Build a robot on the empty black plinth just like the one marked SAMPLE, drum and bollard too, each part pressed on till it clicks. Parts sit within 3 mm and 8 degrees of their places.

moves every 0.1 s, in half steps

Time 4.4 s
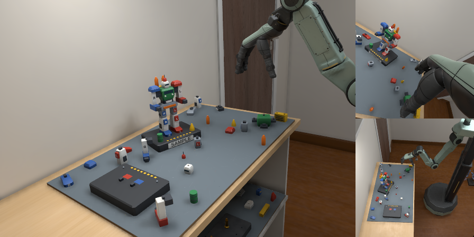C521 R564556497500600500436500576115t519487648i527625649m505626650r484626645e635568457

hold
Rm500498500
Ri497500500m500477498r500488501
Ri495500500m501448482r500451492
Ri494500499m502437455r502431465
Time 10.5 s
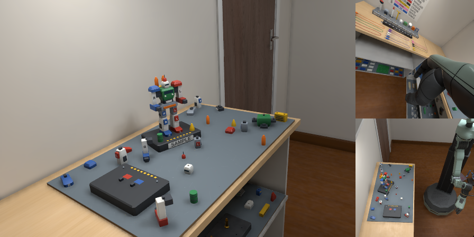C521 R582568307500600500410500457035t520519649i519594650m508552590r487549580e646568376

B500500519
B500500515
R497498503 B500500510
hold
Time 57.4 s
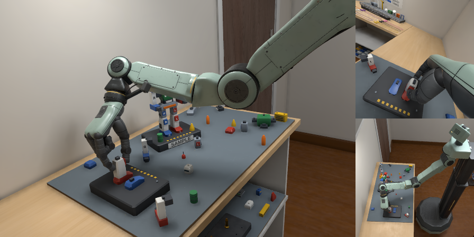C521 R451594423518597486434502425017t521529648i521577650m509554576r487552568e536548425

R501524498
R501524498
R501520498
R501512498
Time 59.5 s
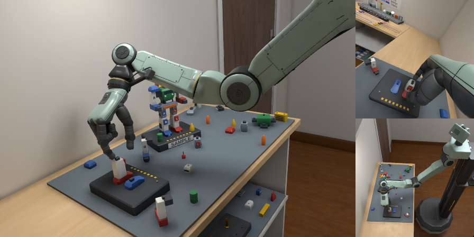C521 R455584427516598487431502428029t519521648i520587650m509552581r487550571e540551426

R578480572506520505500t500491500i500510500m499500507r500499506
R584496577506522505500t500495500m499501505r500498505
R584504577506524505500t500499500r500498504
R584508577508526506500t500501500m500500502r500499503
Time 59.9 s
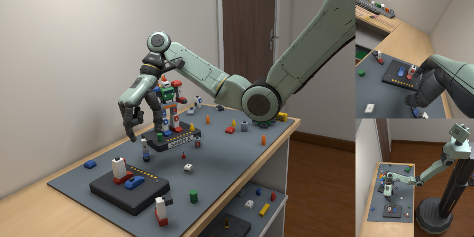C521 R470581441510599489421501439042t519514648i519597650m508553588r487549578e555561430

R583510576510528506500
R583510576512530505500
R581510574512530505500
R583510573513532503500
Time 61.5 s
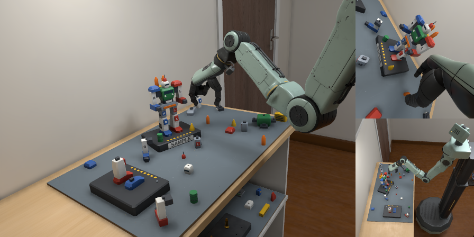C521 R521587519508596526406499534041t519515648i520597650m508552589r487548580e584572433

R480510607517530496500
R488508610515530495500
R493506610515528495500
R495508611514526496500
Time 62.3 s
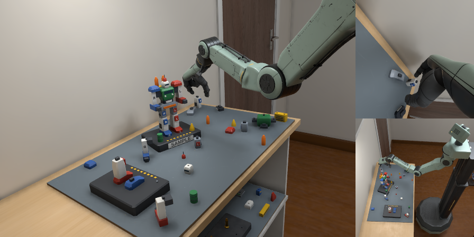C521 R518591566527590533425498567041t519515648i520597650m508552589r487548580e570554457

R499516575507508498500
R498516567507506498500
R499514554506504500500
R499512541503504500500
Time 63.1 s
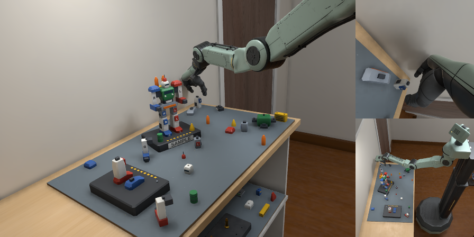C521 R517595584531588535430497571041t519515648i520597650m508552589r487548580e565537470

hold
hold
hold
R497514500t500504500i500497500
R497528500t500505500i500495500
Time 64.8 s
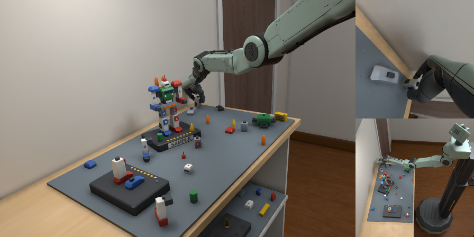C521 R517605584531588535430496571019t519529649i520581651m508552589r487548580e564535472

R500502500t501509498i502486497m500500498r500500497
Rt501516496i503480494m500500496r500500496
R500502500t502520495i503479494
Rt502520495i503479494m500500496r500500496
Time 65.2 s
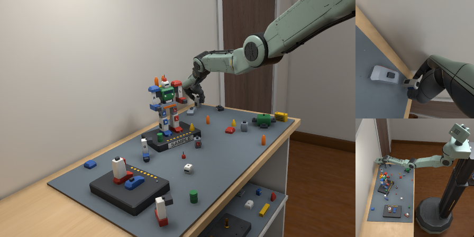C521 R517605584531588535430496571016t519530648i521578650m508552586r487548576e564534472

Rm500500496
Rm500500496r500500497
R500500500m500500496r500501497
R500488500500498500500
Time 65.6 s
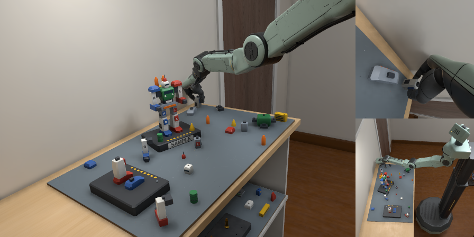C521 R517605584531588535430496571016t519530648i520578650m508553581r487549572e564534472

R500476497m500500496r500501497
R502462488500496500500
R503456479498492499500m500501497r500501498
R502452476500492500500
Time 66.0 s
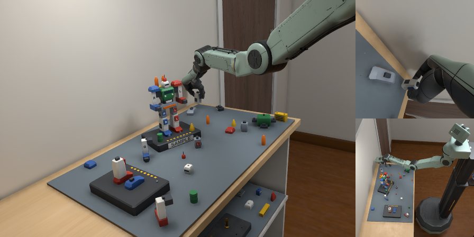C521 R517598582530588536427497569016t519530648i520578650m508553577r487550569e566541468

R502454473500492500500m500501499r500502499
R505466457498490499500
R504478443498488499500
R505484436498486499500
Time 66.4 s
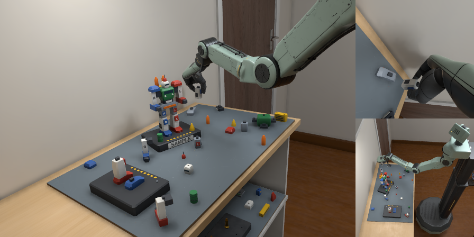C521 R518590573527588538422497563017t519530648i520578650m508554576r487552568e570551461

R505486426500484500500
R507494411498480499500
R509500400498478499500
R511498391498474499500
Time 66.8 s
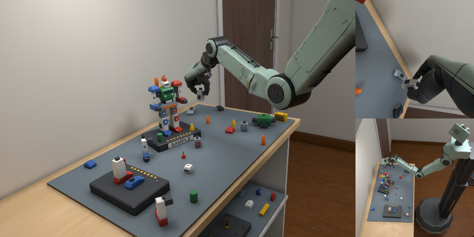C521 R520588554521588543414496550017t519530648i520578650m508554576r487552568e577563447

R511498386498470499500
R509500387497470497500
R511500388497468497500
R511500388497468500500
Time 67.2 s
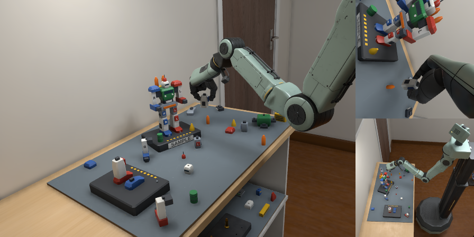C521 R521587532513588546405497532017t519530648i520578650m508554576r487552568e585572431

R511500388497466500500
R510498390497466497500
R507498390497466497500
R501500391498466499500
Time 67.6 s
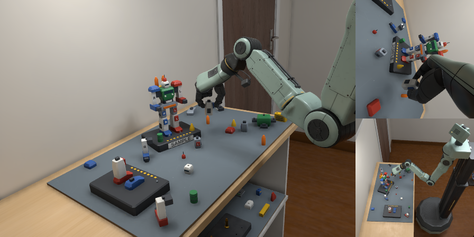C521 R524587505500588548400498503017t519530648i520578650m508554576r487552568e593578417

R490500392498464499500
R474500394497464497500t503520495i503480494r500500499
R461498401497466497500
R447498408497466500500
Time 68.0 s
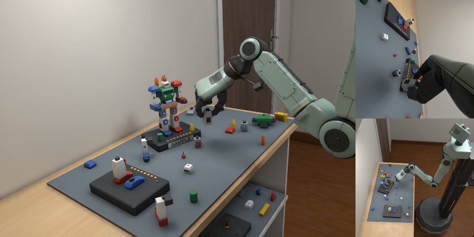C521 R520586484489588547402499480017t520530649i520578650m508554576r487552567e597579408

R436500412497466500500
R431500415497466500500
R427498417498466499500
R425498418498468499500
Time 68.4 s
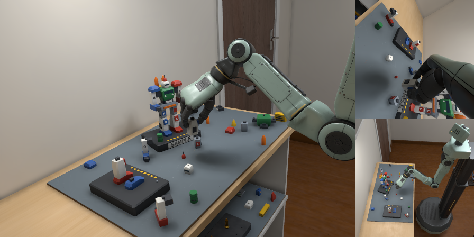C521 R504586462478588542412500453017t520530649i520578650m508554576r487552567e595579407

R424498417499468502500
R425498415499470502500
R425498412497472500500
R424496414499474502500
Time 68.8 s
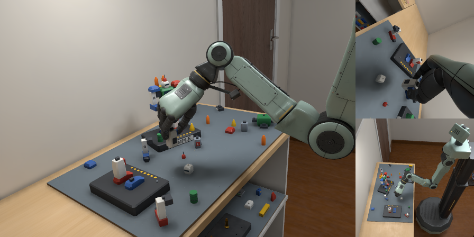C521 R487585443469588536424501435017t520530649i520578650m508554576r487552567e587578408

R424498414499476502500
R424498414499478502500
R424500417499482502500
R431506423499488502500
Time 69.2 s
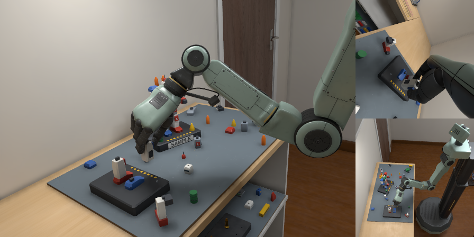C521 R473585426464588532435501424017t520530649i520578650m508554576r487552567e577576407

R445514438
R464524462499498502500
R483526480
R492518494
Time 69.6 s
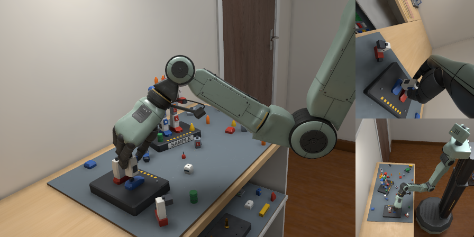C521 R463589414463588530438501422017t520530649i520578650m508554576r487552567e574575405

R498510499
hold
R500500500499498502500
hold
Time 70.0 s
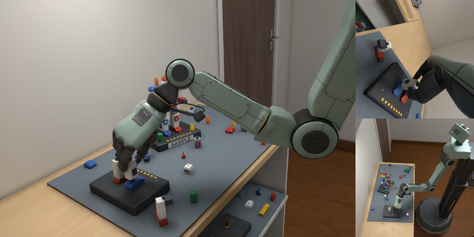C521 R462591414463588529438500421017t520530649i520578650m508554576r487552567e574575405

hold
hold
R500500500501502498500
R497502500
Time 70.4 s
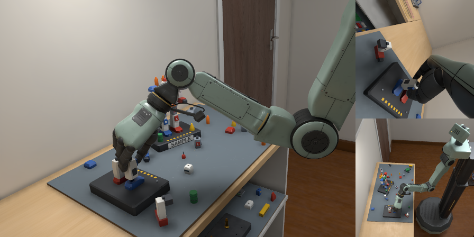C521 R462591414463588530438500422017t520530649i520578650m508554576r487552567e574575405

R497502500503500500500
R499504502503500500500
hold
R500504500
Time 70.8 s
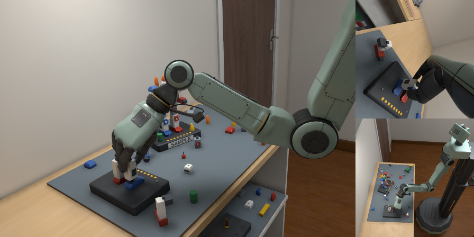C521 R462591414463588531438501422017t520530649i520578650m508554576r487552567e574575405

R500506500
R500508500
R500512500
R500514500
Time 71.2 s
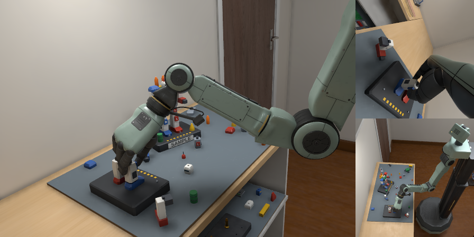C521 R462594414463588531438502422017t520530649i520578650m508554576r487552567e575575405

hold
hold
R500510500t503523494i503478493
R500516500t504524493i504477492
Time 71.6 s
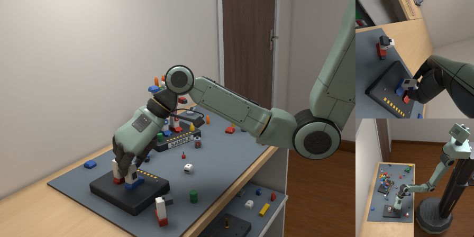C521 R462594414463587531438501422017t518530648i520578650m508554576r487552567e575576405

R501520498
R500524500
hold
Rt504523494i504476492
R500512500
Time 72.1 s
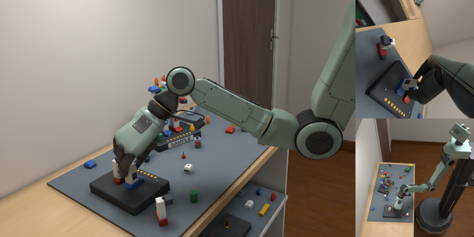C521 R462595414462587531437501422016t517530648i520578650m508554576r487552567e576576404

R500502500
R500496500500500497500
R500492500
R500492500
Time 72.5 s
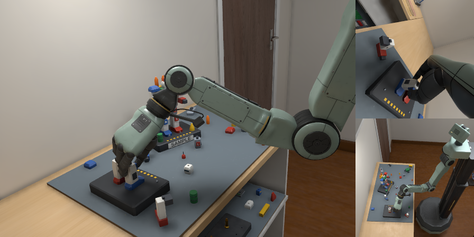C521 R462595414464588531437502422017t518530648i520578650m508554576r487552567e575576405

R502492501
hold
hold
R503498500
hold
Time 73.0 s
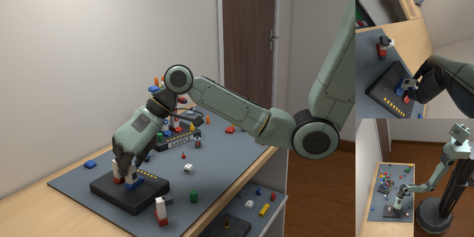C521 R462594414464588531438502422017t519530648i521578650m508554576r487552567e575576405

hold
Rt501523494
R500500500
hold
hold
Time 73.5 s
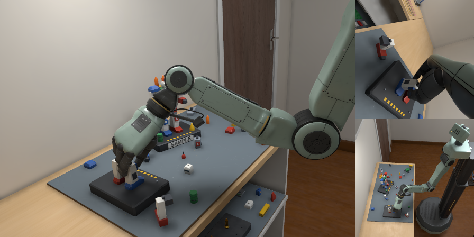C521 R462594414463588531437502422017t518530648i521578650m508554576r487552567e575575405

hold
R502498501i504477492
Rt501511498i502489497
Rt500499500i500499500
Ri499500500
Rt500499500i499500500
R500500500i500500499
Rt500499500i500501500
Rt500495500i500505500m500500501r500499501
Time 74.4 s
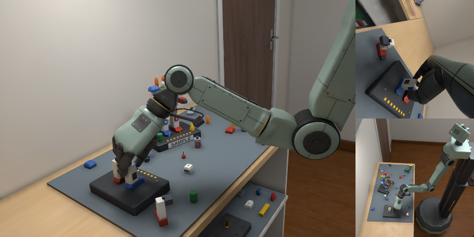C521 R462594414464588531437502422020t519528648i520580650m508554576r487552567e575575405

Rt500494500i499509500m500499506r500498506
Rt501496500i500506499m500500507r500497508
Rt501500500m500500507r500498508
Rt501502500m500500507r500499506
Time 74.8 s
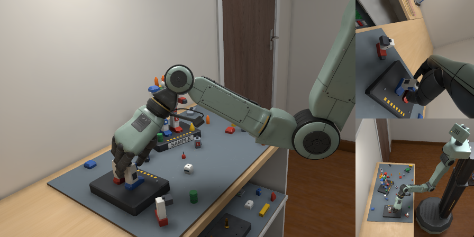C521 R462594414464588531437502422029t519523648i520588649m508553583r487548575e575575405

Ri499500500m500499506r500500504
hold
Rr500500501
Rm500500501r500500501
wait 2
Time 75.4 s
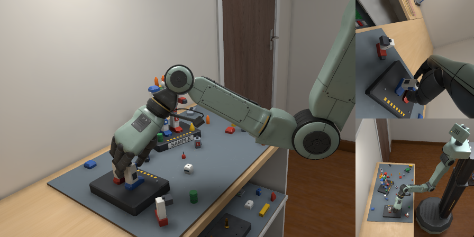C521 R462594414464588531437502422026t519525648i519588650m508552589r487548580e575575405

R500496500
R500488500e500488500
R500474500e503474500
R500464500e500462500
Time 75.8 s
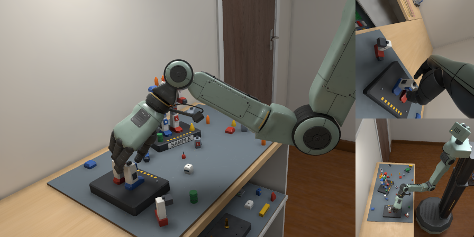C521 R462590414463588531437502422026t519525648i519588650m508552589r487548580e575573405

R500456500e499460502
R500448500e496458502
R500454500e499458502
R500458500e500458500
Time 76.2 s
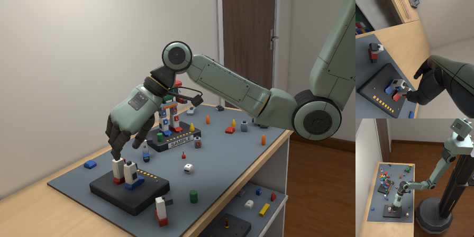C521 R462580414464588531437502422026t519525648i519588650m508552589r487548580e574563405

R500460500e500460500
R500460500e500460500
R502462501e503460500
R500458500e500458500
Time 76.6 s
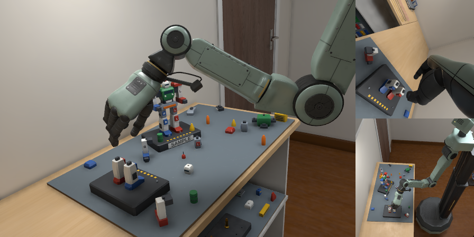C521 R462571414464588531437502422026t519525648i519588650m508552589r487548580e574554405

R500458500e500458500
R500458500e500458500
R500458500e500460500
R500460500e500460500
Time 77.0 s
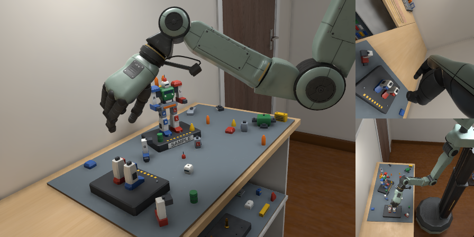C521 R462561414463588531437502422026t519525648i519588650m508552589r487548580e574545405

R500462500e503460500
R501464498e503460500
R501468498e504462498
R500478500e506468500
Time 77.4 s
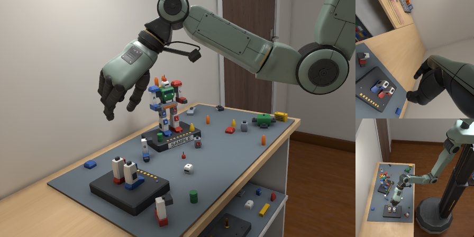C521 R462554414464588531437502422026t519525648i519588650m508552589r487548580e575536405

hold
hold
hold
hold
hold
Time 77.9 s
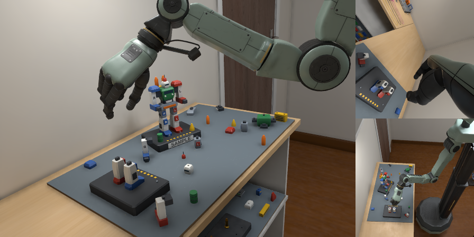C521 R462553414464588531437502422026t519525648i519588650m508552589r487548580e575534405

R505492507500504500500t500497500i500502500
R513492516498512499500t500494500i500505500
R524504534495524496500t500495500
R537518550494538495500
